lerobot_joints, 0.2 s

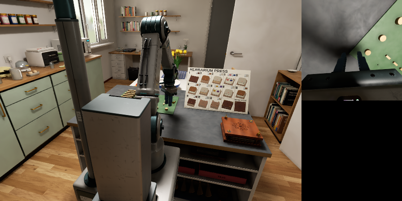R joints -7 24 -10 112 6 44 40, 521 -11 91, 0 0 -100, 72 69 0, 29. Torso joints 517. Base. Camera -454 -163 560, 88 24 -42, 26 -96 -1
{"j1.pos": -6.9, "j2.pos": 24.3, "j3.pos": -10.1, "j4.pos": 111.7, "j5.pos": 6.0, "j6.pos": 44.3, "j7.pos": 39.8, "grip.pos": 26, "t1.pos": 516.6, "forward.pos": 0.0, "left.pos": 0.0, "turn_left.pos": 0.0}

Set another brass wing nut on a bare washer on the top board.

{"j1.pos": -13.8, "j2.pos": 26.4, "j3.pos": -8.9, "j4.pos": 109.2, "j5.pos": 5.5, "j6.pos": 44.7, "j7.pos": 47.2, "grip.pos": 26, "t1.pos": 516.6, "forward.pos": 0.0, "left.pos": 0.0, "turn_left.pos": 0.0}
